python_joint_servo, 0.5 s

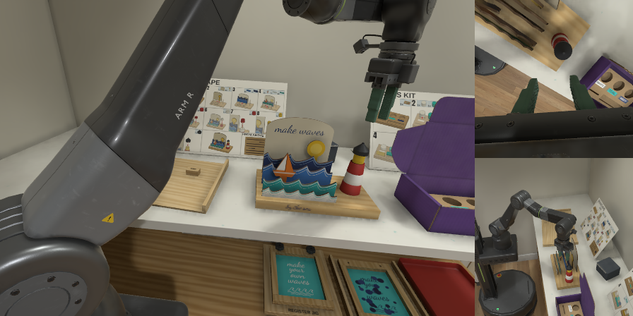R joints 44 47 38 0 95 96, 478 -494 254, 0 0 -100, 64 -77 0, 46. Torso joints 442. Base. Camera -99 -218 377, 91 7 -41, 10 -99 5
arm.servo_j([0.767, 0.812, 0.666, -0.002, 1.658, 1.675])
arm.gripper.move(0.046)
torso.move(0.442)
base.move(0.000, 0.000, 0.000)

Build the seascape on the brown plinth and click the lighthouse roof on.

arm.servo_j([0.857, 0.686, 0.788, -0.002, 1.665, 1.586])
